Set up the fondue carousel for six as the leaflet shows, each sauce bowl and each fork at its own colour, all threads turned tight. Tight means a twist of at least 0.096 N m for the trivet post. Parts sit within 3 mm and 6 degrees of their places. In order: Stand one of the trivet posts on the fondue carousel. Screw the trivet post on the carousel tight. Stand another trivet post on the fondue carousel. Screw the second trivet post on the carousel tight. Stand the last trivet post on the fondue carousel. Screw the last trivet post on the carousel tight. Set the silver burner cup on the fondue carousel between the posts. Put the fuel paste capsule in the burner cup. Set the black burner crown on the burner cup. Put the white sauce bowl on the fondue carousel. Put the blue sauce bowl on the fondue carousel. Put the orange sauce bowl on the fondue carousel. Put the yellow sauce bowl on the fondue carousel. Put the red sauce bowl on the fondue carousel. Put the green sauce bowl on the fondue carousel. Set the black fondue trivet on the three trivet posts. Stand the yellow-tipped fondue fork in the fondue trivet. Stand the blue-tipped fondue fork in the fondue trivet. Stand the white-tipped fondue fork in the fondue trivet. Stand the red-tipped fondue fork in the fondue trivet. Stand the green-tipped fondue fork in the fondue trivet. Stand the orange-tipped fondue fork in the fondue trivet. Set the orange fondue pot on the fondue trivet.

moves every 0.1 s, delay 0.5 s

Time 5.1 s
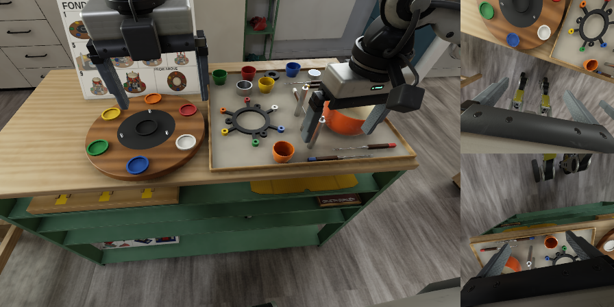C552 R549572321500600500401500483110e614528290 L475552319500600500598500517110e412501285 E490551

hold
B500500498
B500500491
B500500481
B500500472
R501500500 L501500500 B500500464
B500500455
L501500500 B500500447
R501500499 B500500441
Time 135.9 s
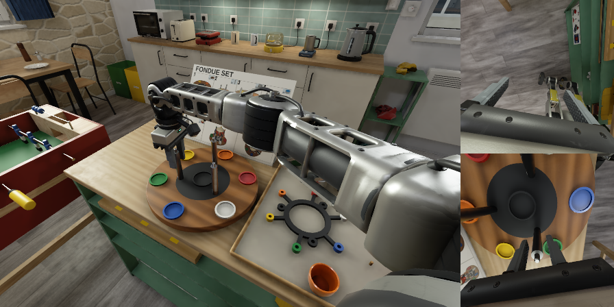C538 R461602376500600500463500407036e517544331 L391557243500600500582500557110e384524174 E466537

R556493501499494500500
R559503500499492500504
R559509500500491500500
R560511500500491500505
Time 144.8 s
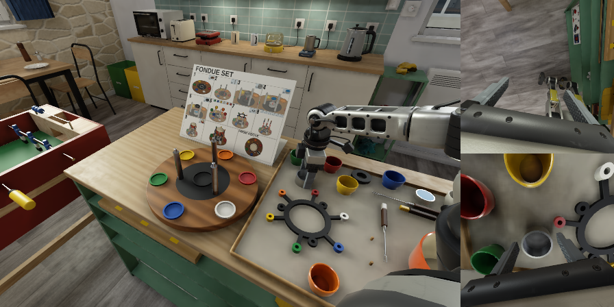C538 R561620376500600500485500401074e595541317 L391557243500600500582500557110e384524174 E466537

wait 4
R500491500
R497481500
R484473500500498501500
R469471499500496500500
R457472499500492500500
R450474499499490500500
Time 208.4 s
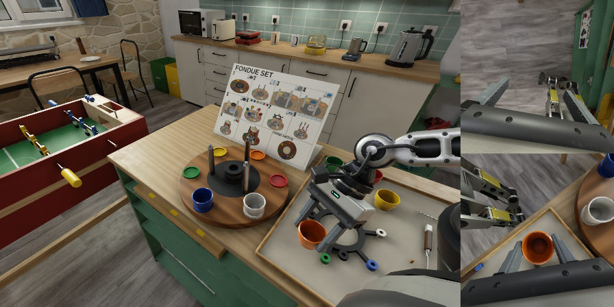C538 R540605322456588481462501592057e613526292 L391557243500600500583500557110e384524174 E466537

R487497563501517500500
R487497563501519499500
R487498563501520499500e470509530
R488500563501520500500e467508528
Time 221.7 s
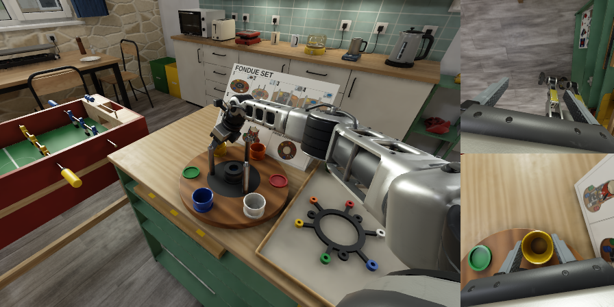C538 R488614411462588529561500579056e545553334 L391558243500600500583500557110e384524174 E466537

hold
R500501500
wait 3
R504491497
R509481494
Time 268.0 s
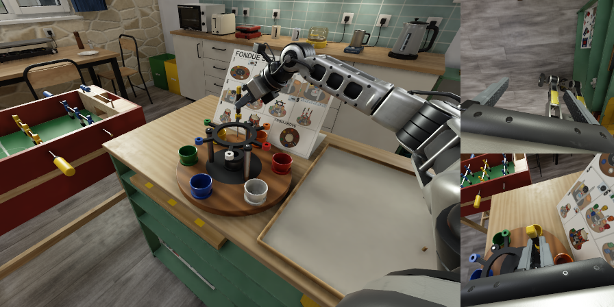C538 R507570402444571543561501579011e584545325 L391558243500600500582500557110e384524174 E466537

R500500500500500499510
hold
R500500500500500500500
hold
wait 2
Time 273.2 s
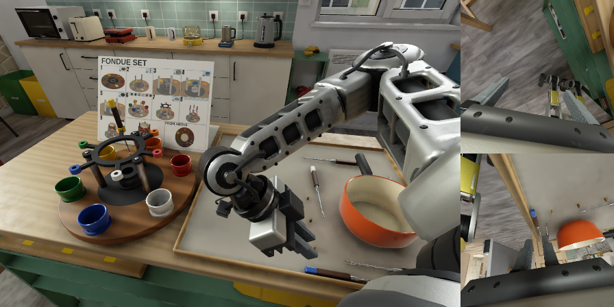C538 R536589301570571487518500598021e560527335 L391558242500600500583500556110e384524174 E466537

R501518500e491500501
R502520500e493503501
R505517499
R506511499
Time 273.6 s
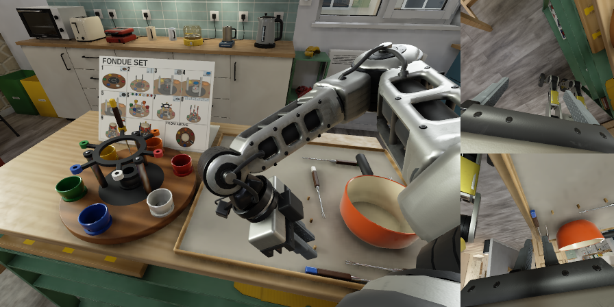C538 R536590301570571487518500598021e560528335 L391557243500600500583500557110e384524174 E466537

R504505499
hold
hold
hold
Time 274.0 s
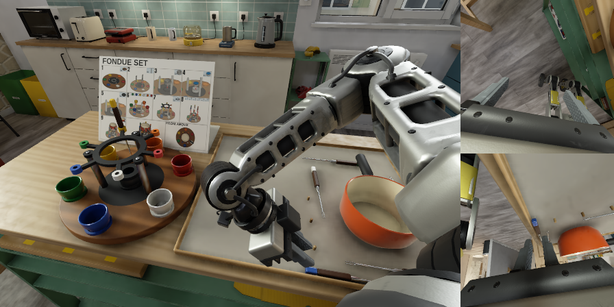C538 R537598301570571487518500598021e558529336 L391558243500600500582500557110e384524174 E466537

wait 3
R506506500500501500500
R512512499500502500500
R516515498
R515515497500501500500
R512512498
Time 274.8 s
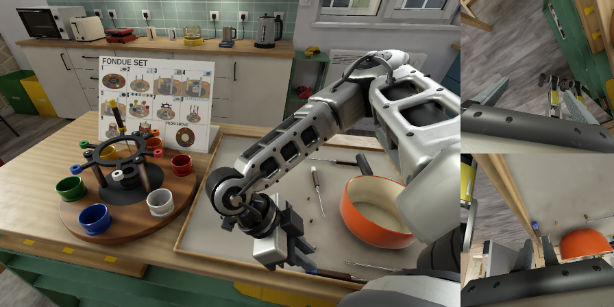C538 R538599300570571487518500598021e558530336 L391558242500600500582500557110e384524174 E466537

R509509499
R504505499
R502502500
R502502504
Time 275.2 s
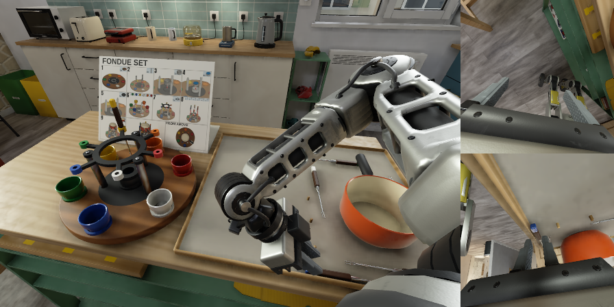C538 R543604300569571486520500598021e564533335 L391558242500600500583500557110e384524174 E466537

R503502508
R503502511
R503502512
R502501508
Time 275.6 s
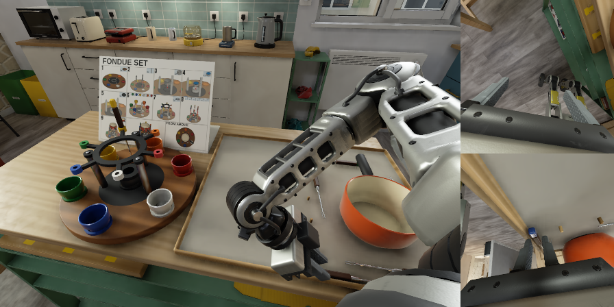C538 R546607300569571486520500598021e565534334 L391558243500600500583500557110e384524174 E466537

R501501503
R499503500
R499506500
R500505500
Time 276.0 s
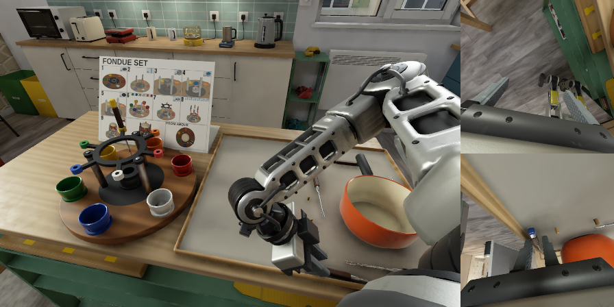C538 R546607302569571485520501598021e568533334 L391558243500600500583500557110e384524174 E466537

hold
hold
R500500500500500500479
hold
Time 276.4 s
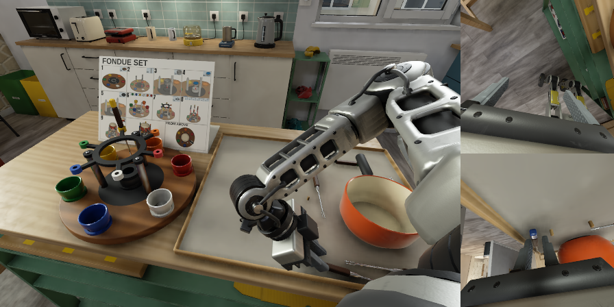C538 R547608304569571486520500598021e567534334 L391558242500600500582500557110e384524174 E466537

R500500500
hold
hold
hold
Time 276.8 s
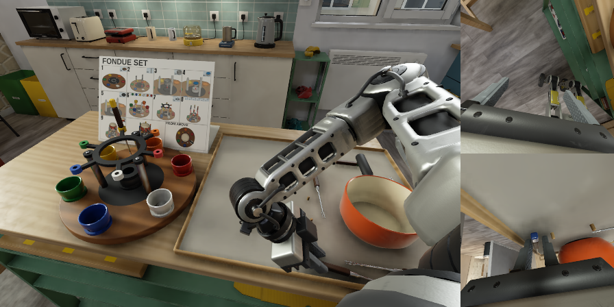C538 R547609304569571486520500598020e567534334 L391558243500600500582500557110e384524174 E466537

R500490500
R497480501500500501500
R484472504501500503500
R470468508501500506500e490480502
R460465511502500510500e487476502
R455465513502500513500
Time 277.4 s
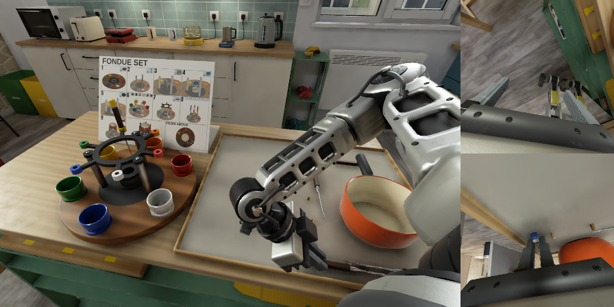C538 R547607304569571486520500598011e568533333 L391558242500600500583500557110e384524174 E466537

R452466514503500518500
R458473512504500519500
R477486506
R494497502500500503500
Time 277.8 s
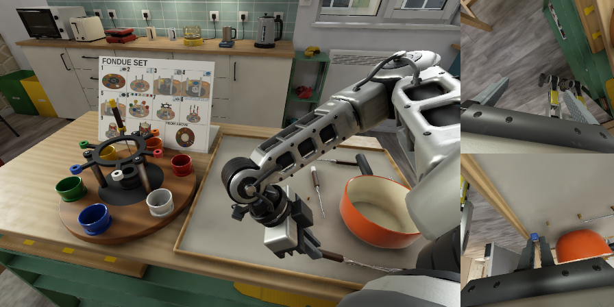C538 R538596306564576487520500598012e566525334 L391557242500600500583500557110e384524174 E466537

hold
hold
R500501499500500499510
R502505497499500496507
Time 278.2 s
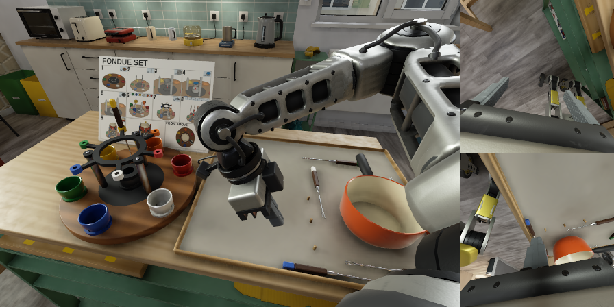C538 R519583312544590491520500598000e564519333 L391558243500600500583500557110e384524174 E466537

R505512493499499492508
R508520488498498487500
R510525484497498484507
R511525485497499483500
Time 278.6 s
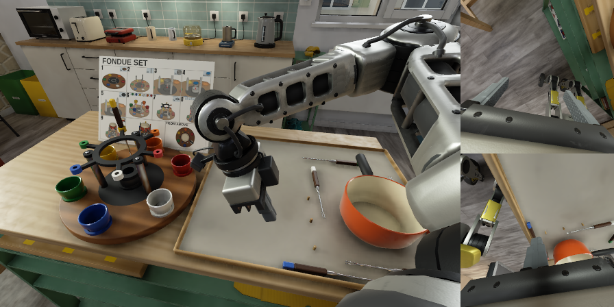C538 R519583311544590491520500598006e564519333 L391558242500600500583500557110e384524174 E466537

R512522487498499485500
R511517491499499492500
R508512495
R505506498500500500500
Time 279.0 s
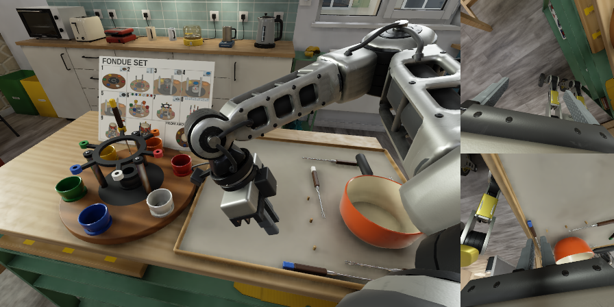C538 R522591307559580489518500598021e554523336 L391558242500600500582500557110e384524174 E466537

R502502500
hold
hold
hold
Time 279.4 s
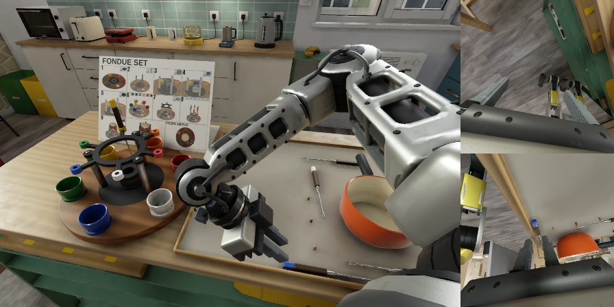C538 R527598303570571489517500599021e548529337 L391558242500600500583500557110e384524174 E466537

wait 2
R506506500
R512512500499499500500
R515515499
R514515498
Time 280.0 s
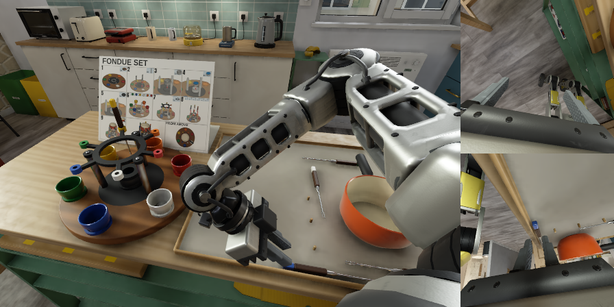C538 R527599303570571488517500599021e548530337 L391558242500600500583500557110e384524174 E466537

R512512498
R509509499
hold
hold
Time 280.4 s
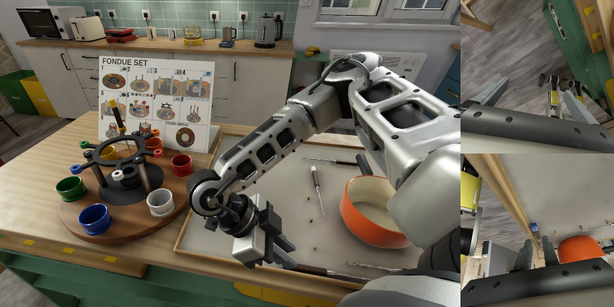C538 R532604302570571488516501599021e551532337 L391558242500600500583500557110e384524174 E466537

R502502504
R503502509
R503502512
R503501511e503494499
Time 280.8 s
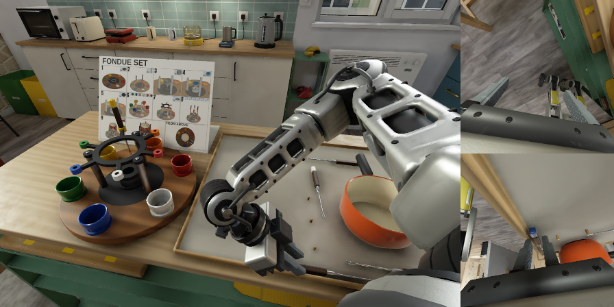C538 R535607302570571488516501599021e554534337 L391558243500600500582500557110e384524174 E466537

R502501508e502495500
hold
R500503500
R500506500
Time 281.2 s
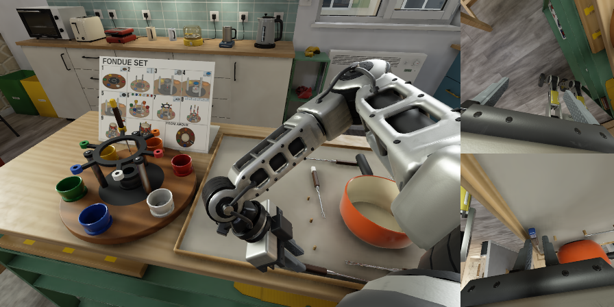C538 R536607305570571488516501599021e555533336 L391558243500600500583500557110e384524174 E466537

R500505500
hold
hold
R500500500501500500479
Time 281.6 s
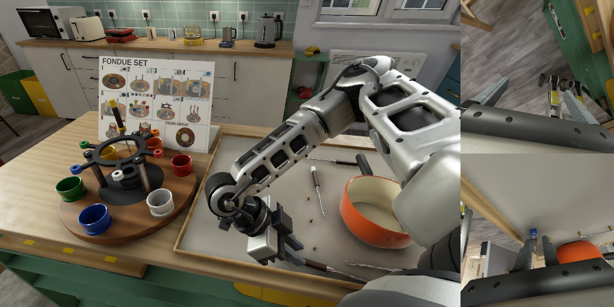C538 R536608306570571488516501599021e556533336 L391558242500600500582500557110e384524174 E466537

hold
hold
hold
hold
hold
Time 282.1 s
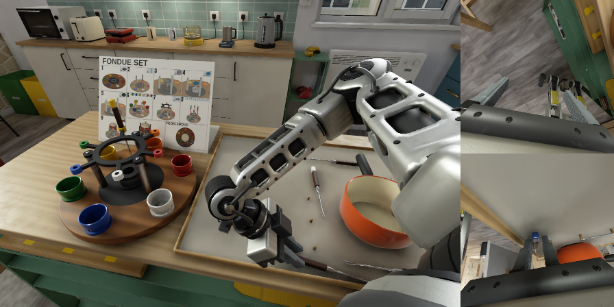C538 R536609306570571489516500599021e555533336 L391558242500600500582500557110e384524174 E466537

R499490500
R496479501
R484470505500500504500
R470466509501500507500
R459464511502500512500
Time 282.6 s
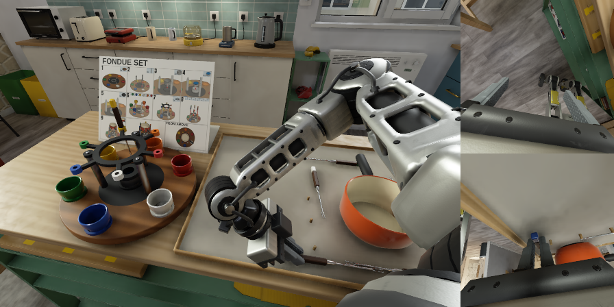C538 R536609306570571489516500599011e555533336 L391558242500600500583500557110e384524174 E466537

R454463512503500516500
R452463513503500520500
R450464514504501523500e502479496
R449463514504501522500e497480496
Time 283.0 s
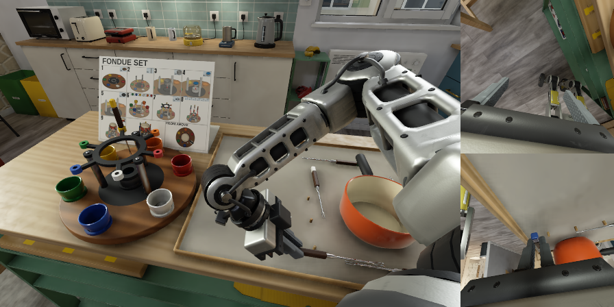C538 R529597309565575490516500599011e555527336 L391558242500600500582500557110e384524174 E466537

R449462514503500520500e492481496
R450462514503500518500
R450461514503500518500
R449461514503500519500
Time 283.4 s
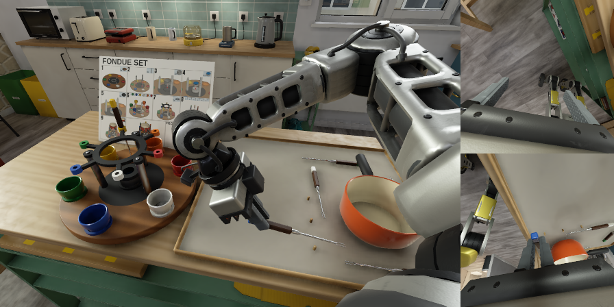C538 R511583313546589493516500599011e554517335 L391558242500600500582500557110e384524174 E466537

R449461514504500519500
R450461514504501518500
R450460514503501518500
R449459515503500519500
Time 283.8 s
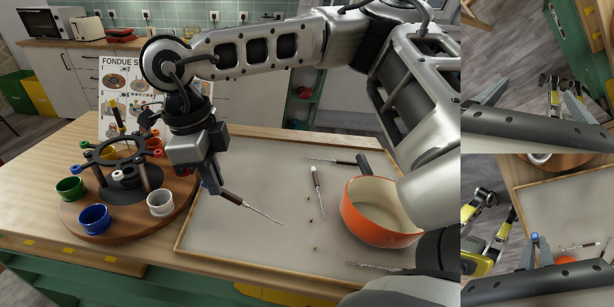C538 R489566320518598497517500599011e550510333 L391558242500600500583500557110e384524174 E466537

R449460515504500520500e483489494
R447462514505500524500
R446466515505501527500
R443476516504501525500
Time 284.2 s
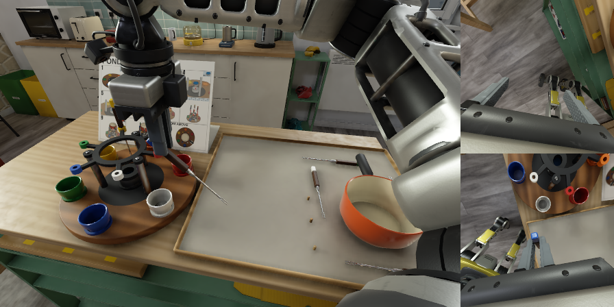C538 R467549326490600502518499598011e542505332 L391557243500600500582500557110e384524174 E466537

R441488517503500520500
R446505515503500517500
R456519513503501515500
R474524509502501510500
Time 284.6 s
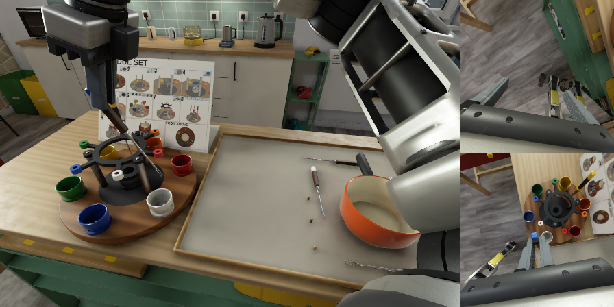C538 R445532332459591508518499598011e535502330 L391557243500600500583500557110e384524174 E466537

R489522503501500504500
R497514500
R500506500
R501501500500500500500
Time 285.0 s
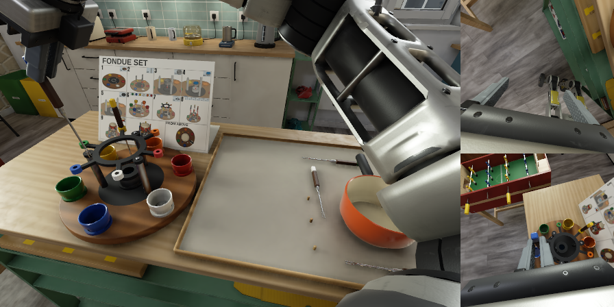C538 R419530339433574512519500598011e526508330 L391557243500600500583500557110e384524174 E466537

hold
hold
hold
hold
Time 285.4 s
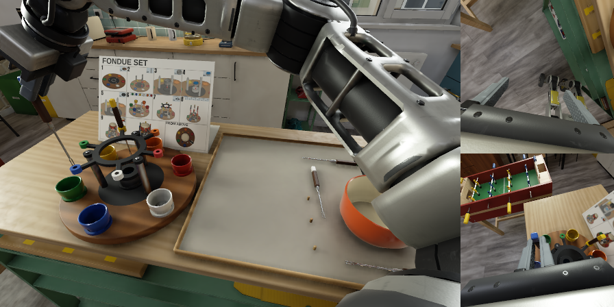C538 R416536340431571513518500598011e525512331 L391557243500600500583500556110e384524174 E466537

R500501500
R499501501
R499503501501500500500
R499504500
R500506500
R500506500
R500506500
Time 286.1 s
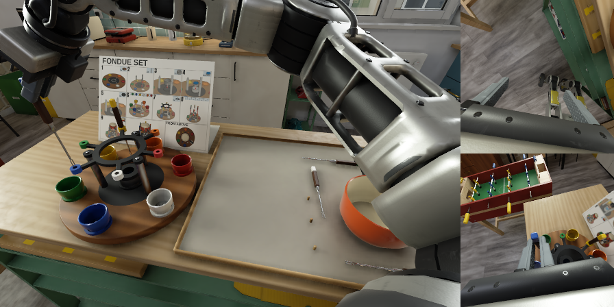C538 R416536340431571513518500598011e525512331 L391557242500600500582500557110e384524174 E466537

R500505500
R500505500
R500506500
hold
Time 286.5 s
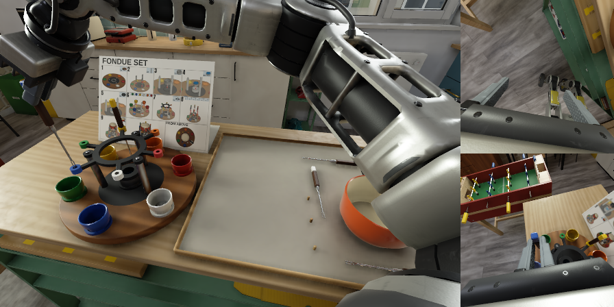C538 R416538340431571514519499598011e525513331 L391557242500600500582500557110e384524174 E466537

R500501500
R500500500
hold
hold
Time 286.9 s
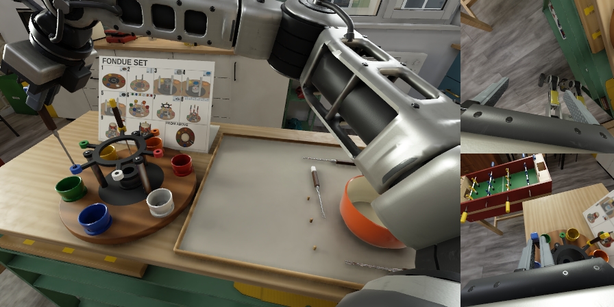C538 R416541340431571514518499598011e525514332 L391557242500600500582500557110e384524174 E466537

R500509500
R500519500
R500528500500500501500
R500532500e502510503
R500531500
R501528500
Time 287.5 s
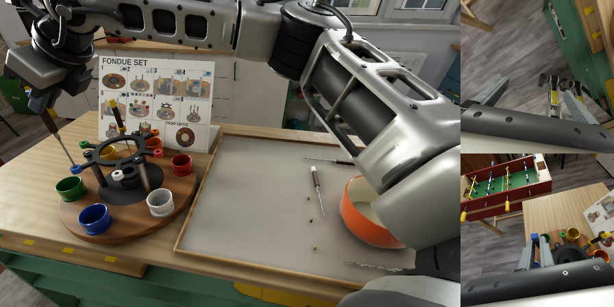C538 R416542340431571514518499598011e525515332 L391557242500600500583500557110e384524174 E466537

R501521500
R500514500
R500510500
R500509500
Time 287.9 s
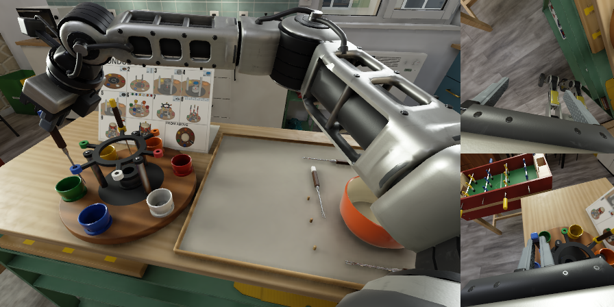C538 R416554340430570514518499598011e526519333 L391557242500600500583500557110e384524174 E466537

R500505500
hold
hold
hold
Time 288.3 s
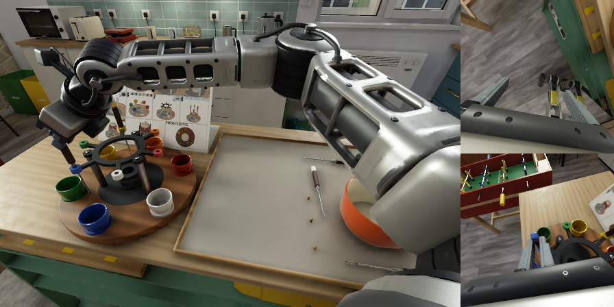C538 R416562340430570514518499598011e526522334 L391557243500600500582500557110e384524174 E466537

hold
R500501500500500500510
hold
hold
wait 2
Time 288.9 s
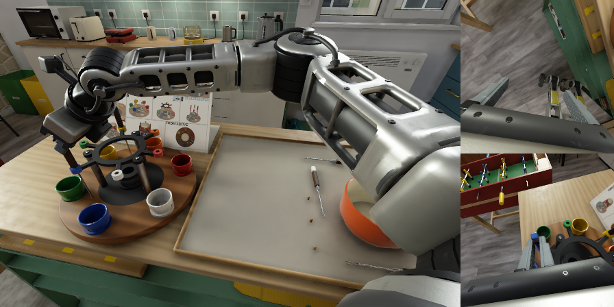C538 R416563340430570514518499598011e526523334 L391557243500600500583500557110e384524174 E466537

hold
R507492499
R516485498500500499500
R530483503497503498500
R542486509494506496500
R549494513490509493500
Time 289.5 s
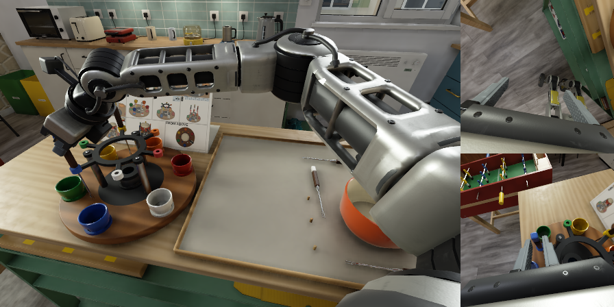C538 R416564340430570514518499598021e527523334 L391557242500600500582500557110e384524174 E466537

R552504513487512491500
R554512513484516489500e533496499
R557516514482519487500e531498498
R559517515482518487500e533502497
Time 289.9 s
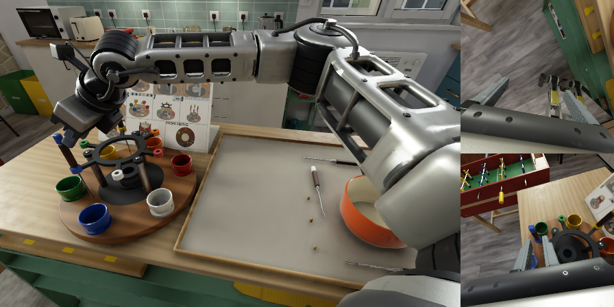C538 R428557341433573514523502597021e537520336 L391557243500600500583500557110e384524174 E466537

R561519514483516488500
R562519514484516489500
R561519515485516489500
R561519515485515489500
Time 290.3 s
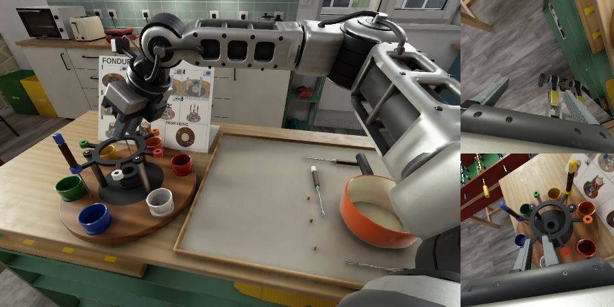C538 R451561347447584510545518587021e552519335 L391557242500600500582500557110e384524174 E466537

R561519514485515489500
R561518514485515490500
R560517514485515490500
R560517514485515489500
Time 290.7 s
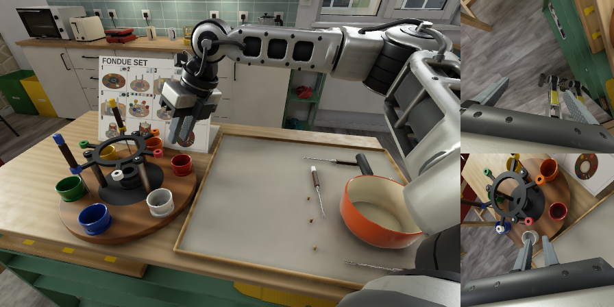C538 R477569353463593500568528568021e567522333 L391557243500600500583500557110e384524174 E466537

R560516514485515489500e515503492
R560516513485515490500
R559516513485515489500
R557516512483517488500
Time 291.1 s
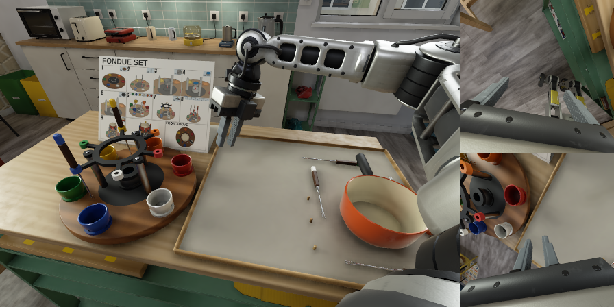C538 R503576359475596485585529544021e578526329 L391557242500600500583500557110e384524174 E466537

R554515511482518487500
R551516511483516488500
R547517511486513490500
R542518511491509493500
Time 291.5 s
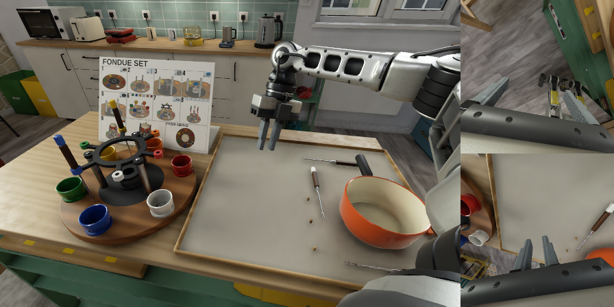C538 R530584365484593468596522517021e583529327 L391558243500600500582500557110e384524174 E466537

R537520510494506495500
R526520505496504496500
R511519498
R502513495500500499500
